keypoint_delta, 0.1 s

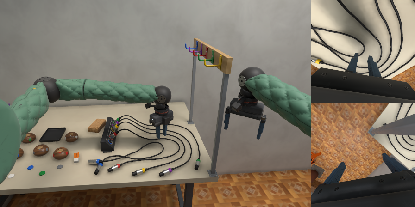R 330 442 679, 0 100 0, -82 0 57, 110. L 21 569 850, -1 100 0, 80 0 60, 28. Camera 644, -1 43 90, 100 1 0

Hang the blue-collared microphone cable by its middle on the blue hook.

R500500500 L500502500500501500500501500
